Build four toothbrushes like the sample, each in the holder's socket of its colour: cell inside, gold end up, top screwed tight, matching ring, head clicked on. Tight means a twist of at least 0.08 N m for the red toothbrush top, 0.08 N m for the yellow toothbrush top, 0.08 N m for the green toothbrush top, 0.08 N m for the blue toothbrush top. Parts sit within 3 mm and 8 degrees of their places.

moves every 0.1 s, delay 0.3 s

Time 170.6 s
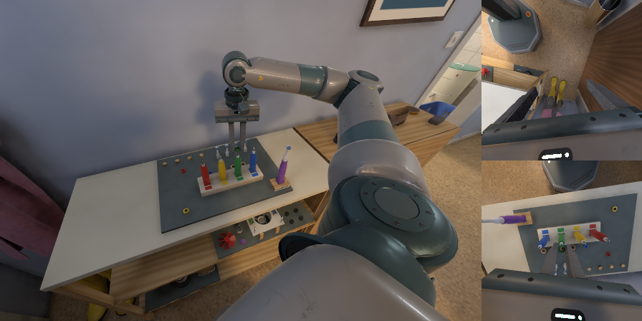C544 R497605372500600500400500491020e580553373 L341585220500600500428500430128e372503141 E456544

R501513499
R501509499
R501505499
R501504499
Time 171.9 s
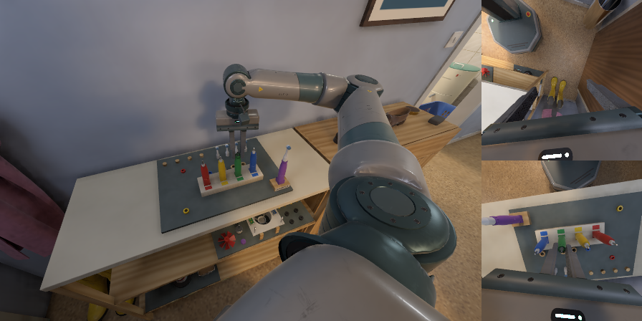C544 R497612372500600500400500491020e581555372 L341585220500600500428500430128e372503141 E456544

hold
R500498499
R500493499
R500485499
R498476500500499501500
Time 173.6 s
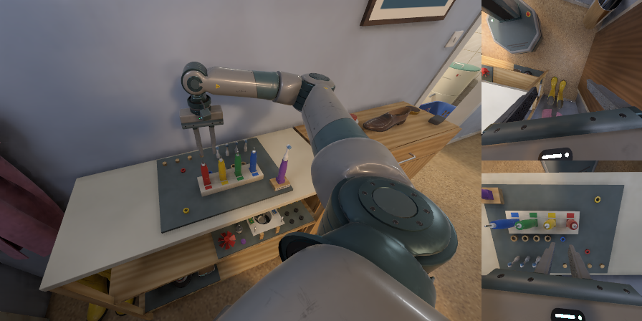C544 R464615377501600500403500475034e546559380 L342585220500600500428500430128e372503141 E456544

R456531508501495501500
R468525505
R479519504501498501500
R490512502
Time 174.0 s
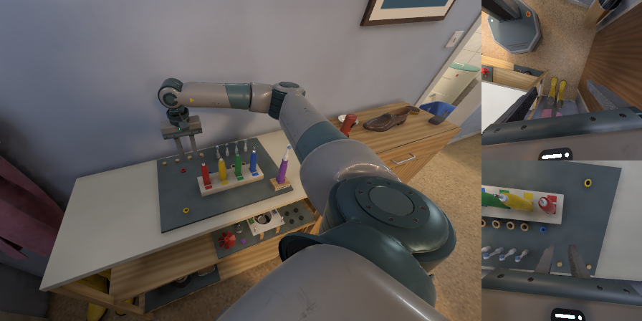C544 R446627380501600499405501467034e529564379 L342585219500600500428500430128e372503141 E456544

R496508501
hold
hold
hold
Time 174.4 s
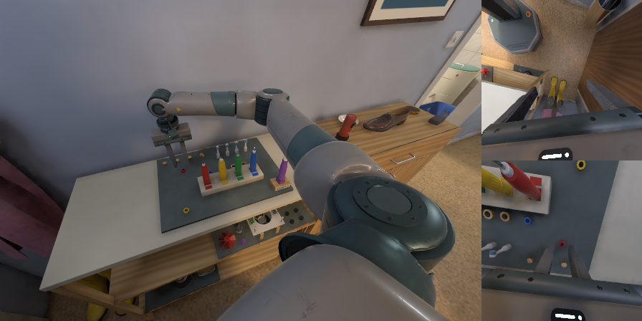C544 R438633381501600500406501465034e523567378 L342585219500600500428500430128e372503141 E456544

R502499500
hold
hold
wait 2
R502500500
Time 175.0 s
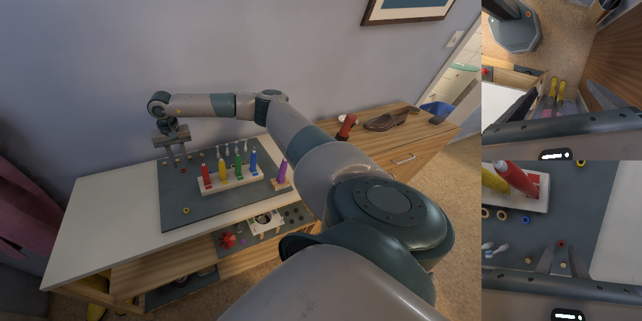C544 R438634382500600500406500465034e523567378 L342585219500600500428500430128e372503141 E456544

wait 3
R502505500 Le497495503
R503511501
R503519501
R502523500
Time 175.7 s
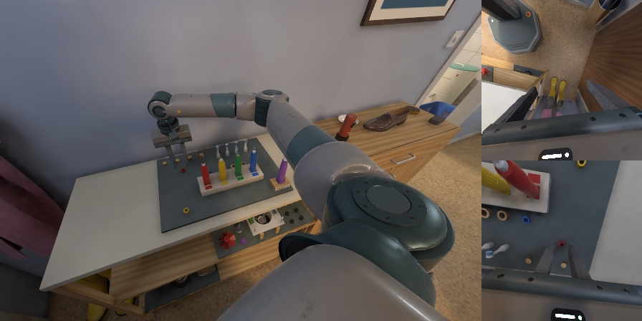C544 R438635382500600500406500465034e524568378 L342585219500600500428500430128e372503141 E456544

R501518499
R500510499
R501504500
hold
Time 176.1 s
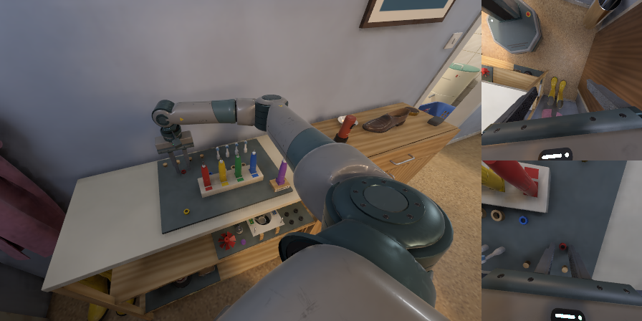C544 R439643382500600500406500465034e524572377 L342587219500600500428500430128e372504141 E456544

hold
R501499500500500500466
hold
hold
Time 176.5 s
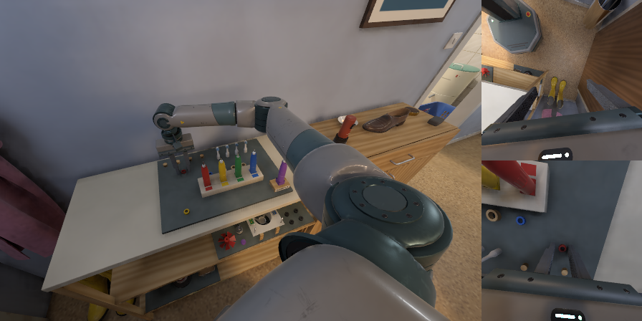C544 R439645382500600500406500465034e524572377 L342586219500600500428500430128e372504141 E456544

hold
R501498500
R501493500
R502484499
R505470496
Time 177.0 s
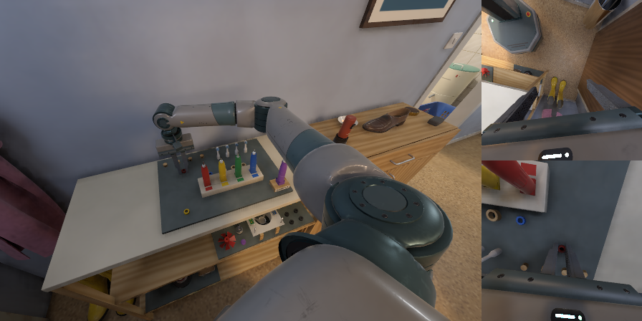C544 R439645382500600500406500465019e524572377 L342586219500600500428500430128e372504141 E456544

R510457493
R518448487
R525446482
R532447477499500500500
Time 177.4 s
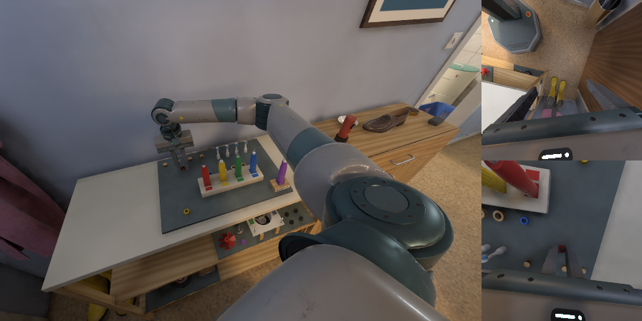C544 R440636381500600501406500465019e525568378 L342586219500600500428500430128e372504141 E456544

R537451474
R541455471
R542459470
R541465470
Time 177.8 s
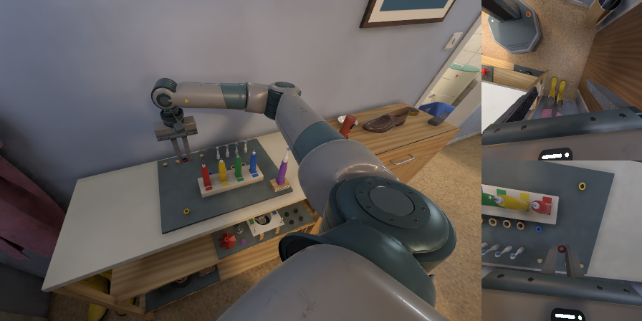C544 R449618374499600501406500465019e534561380 L342586219500600500428500430128e372504141 E456544

R538472473
R529484479
R519494486
R510501492
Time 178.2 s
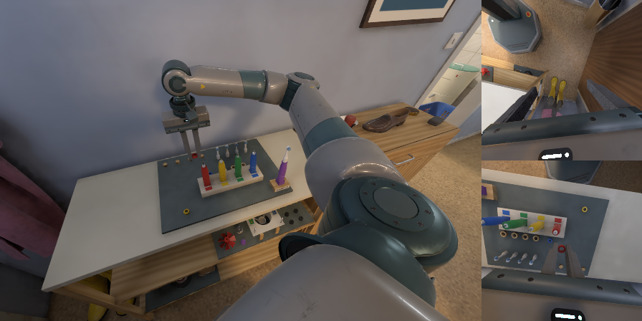C544 R462606365499600501406499465019e545555381 L342586220500600500428500430128e371504141 E456544

R505503496
R502503499
R501503500
R501502500
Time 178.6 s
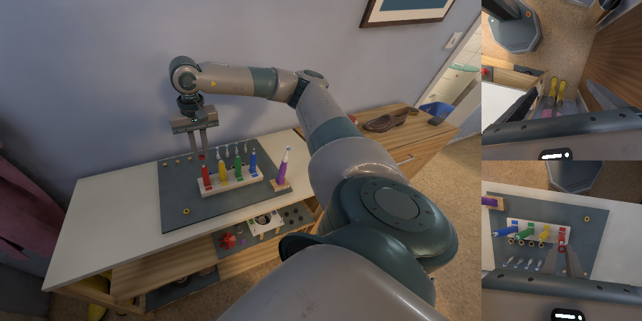C544 R467605361500600500406500465019e548555380 L342586220500600500428500430128e371504141 E456544

hold
R501500499
hold
hold
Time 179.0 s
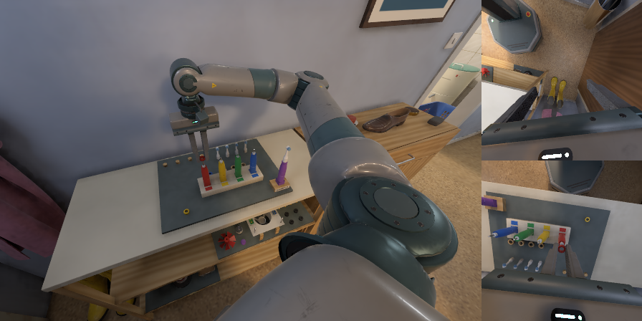C544 R467606361500600500406500465019e548555380 L342586220500600500428500430128e371504141 E456544

hold
R502503499499500498500
R502507499499500495500
R502512499
R501514499
R501512499
R502509499
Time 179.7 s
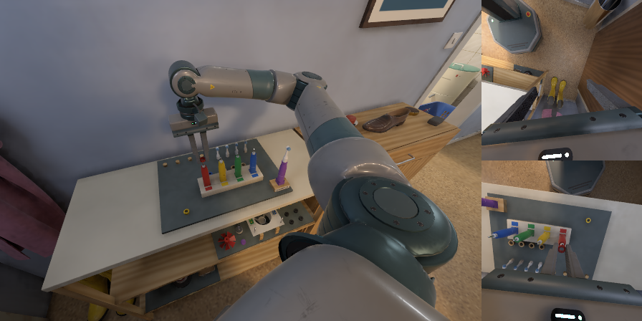C544 R467608361504600499406503465019e546556381 L342586220500600500428500430128e371504141 E456544

R502505499
R501504500
R501504500
hold
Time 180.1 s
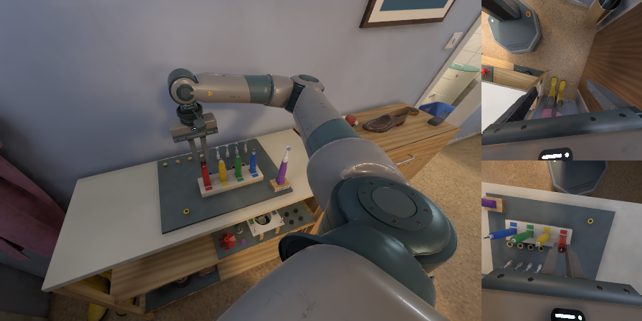C544 R468612361504600499406504465019e546558380 L342586220500600500428500430128e371504141 E456544

R501502499
hold
hold
hold
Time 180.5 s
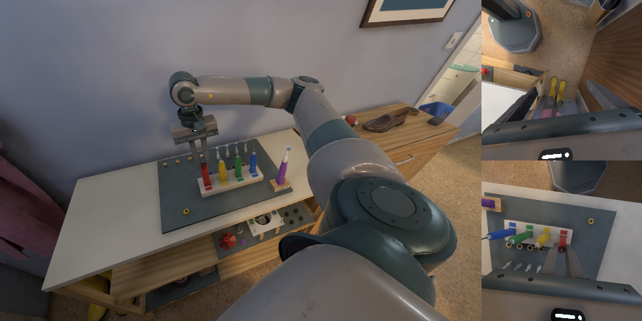C544 R468613361504600499406504465019e546559380 L342586220500600500428500430128e372504141 E456544

R501501500
R501503500499500500515
Re499498500
hold
hold
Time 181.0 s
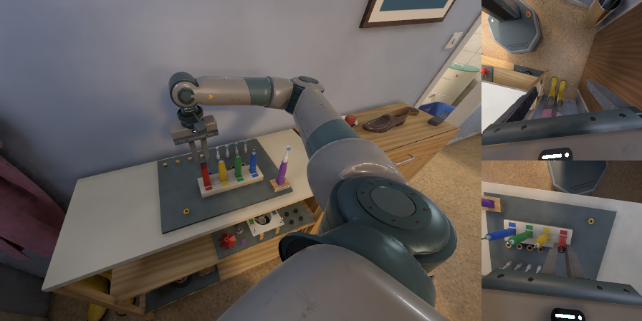C544 R467614361504600499406504465020e546559380 L342586220500600500428500430128e371504141 E456544

R501498499
R501492499
R501484499
R499473496
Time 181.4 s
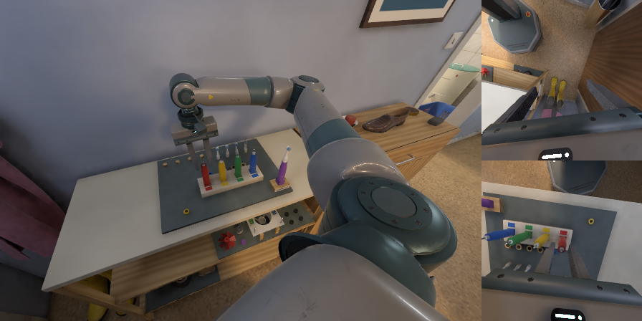C544 R467614361505600498406504465034e547558380 L342586220500600500428500430128e371504141 E456544

R496468492e491479502
R490478482501500501500e485478501
R485496472501500501500e479487501
R480519463501500502500e472504500
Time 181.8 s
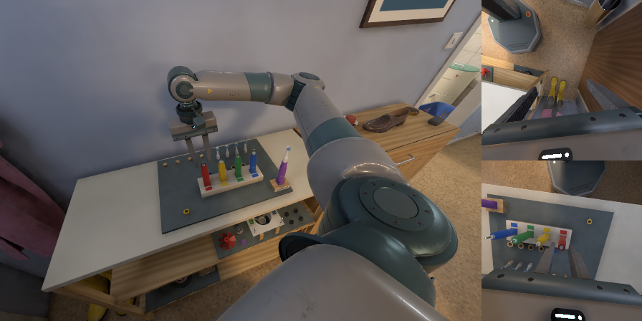C544 R467607359504600498406503465034e545554380 L342586219500600500428500430128e371504141 E456544

R478535460e467518499
R477546460500500502500e466525498
R479551462500500502500
R482552466
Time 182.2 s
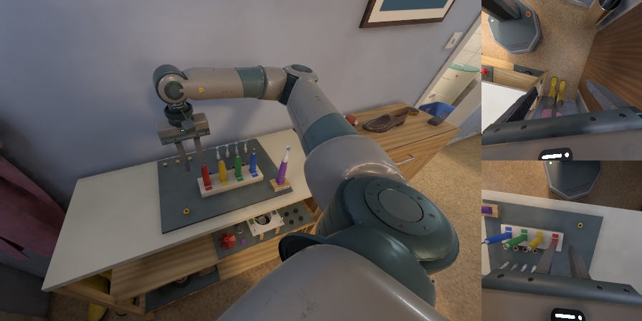C544 R460610349503600500406503465034e537553381 L342586220500600500428500430128e371504141 E456544

R485547471500500502500
R490538479500500502500
R494529487
R498518494
